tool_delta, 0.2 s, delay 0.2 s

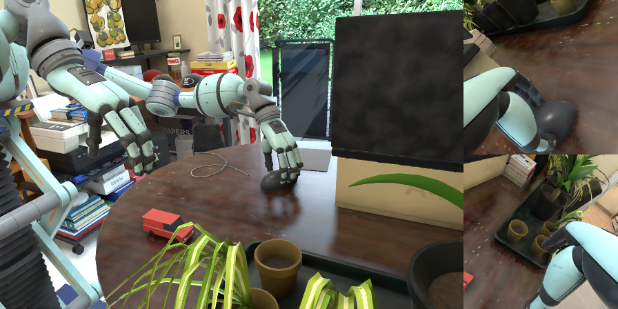R -177 180 448, 0 100 0, 88 0 -47, 96, tips 15 -12 123, 21 106 124, 4 106 125, -13 107 122. L 88 379 743, 0 100 -1, -45 1 89, 44, tips 15 -17 124, 21 -75 125, 4 -77 125, -13 -73 121. Camera 405, -3 39 92, 100 7 0

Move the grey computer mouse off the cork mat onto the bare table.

R500500500 L500500493500500501485t501483497i499511498m500507499r500501500
